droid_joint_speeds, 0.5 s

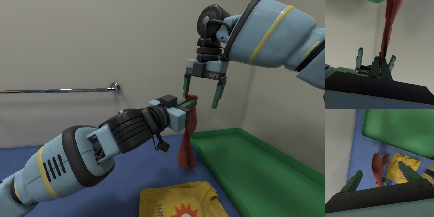R joints 163 20 -96 52 -69 107 90, 630 -188 284, 12 5 -99, -82 -56 -13, 102. L joints 119 12 -64 99 25 -33 45, 610 -146 276, 57 -82 10, 81 58 10, 7. Torso joints 213. Base. Head -8 18. Camera 266 -13 374, 94 -13 -31, -14 -99 0

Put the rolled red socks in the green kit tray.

[0.01, 0.04, 0.04, -0.03, 0.02, -0.03, -0.03, 0.00, -0.02, 0.01, -0.02, -0.01, -0.12, 0.08, -0.09, 0.95, 0.000, 0.000, 0.000, 0.000, 0.00, 0.00]
